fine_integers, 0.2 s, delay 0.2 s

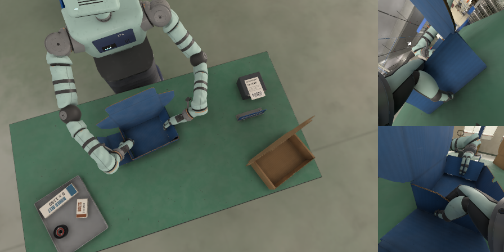R 516 -136 29, -58 -7 -81, -5 100 -5, 0, tips 9 32 104, 14 41 105, 2 42 104. L 529 101 29, 5 -43 -90, -9 90 -43, 44, tips 12 -11 104, 18 -67 105, 3 -68 105. Base. Camera 856 75 1259, -23 9 -97, 37 93 0
51582,-13553,2944,372,-25237,844,0,888,3151,10383,1429,4125,10483,218,4196,10399,52900,10063,2887,-1583,30345,-6926,4421,1249,-1061,10447,1780,-6723,10477,306,-6761,10486,0,0,0

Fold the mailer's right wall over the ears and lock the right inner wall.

51422,-13581,2430,383,-24978,885,30,772,5247,9404,1587,3013,9997,413,3298,9910,53024,9721,1092,-1686,30481,-6537,4026,1239,-1074,10448,1780,-6388,10443,320,-6321,10491,-9,1,-3
